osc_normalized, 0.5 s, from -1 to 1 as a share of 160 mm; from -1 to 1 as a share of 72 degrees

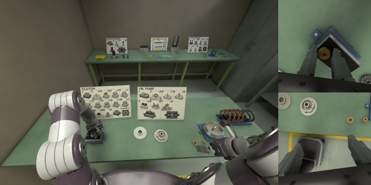R 249 -324 1135, 39 18 -90, 32 -95 -5, 94. L 394 319 926, -1 -1 -100, -62 78 0, 32. Base. Camera 26 3 1666, 75 3 -66, 3 -100 0

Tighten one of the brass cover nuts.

[0.000, 0.000, 0.000, 0.000, 0.000, 0.000, -1.00, 0.001, 0.001, -0.005, -0.001, 0.001, 0.817, 0.33, 0.000, 0.000, 0.000]
